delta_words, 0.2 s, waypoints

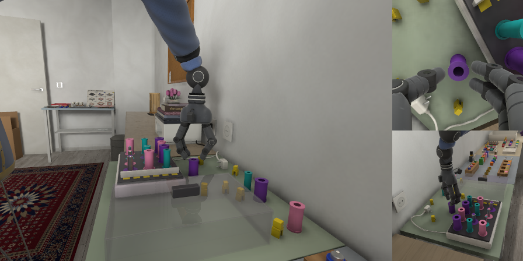R 2 217 711, 0 100 0, -95 0 30, 39, tips 0 -31 176, 15 30 178, -15 30 178. Base. Camera 301, 1 18 98, 100 -4 0

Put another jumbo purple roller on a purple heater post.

R down 14 tipaway 0 open 1t500500500i500500500m500501500 B500500500
